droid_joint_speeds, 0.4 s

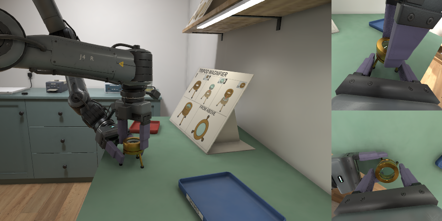R joints 2 6 -21 87 -65 -83 -132, 354 -100 70, 0 -1 -100, 61 -79 0, 68. L joints 23 17 -99 63 24 10 -140, 347 -90 28, 43 -82 -38, -88 -47 0, 65. Torso joints 677. Base. Camera 218 -729 317, 34 91 -23, 94 -34 2

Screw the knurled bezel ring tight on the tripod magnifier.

[0.00, 0.00, 0.00, 0.00, 0.00, 0.00, 0.00, 0.50, 0.00, 0.00, 0.00, 0.00, 0.00, 0.00, 0.00, 0.43, 0.000, 0.000, 0.000, 0.000]
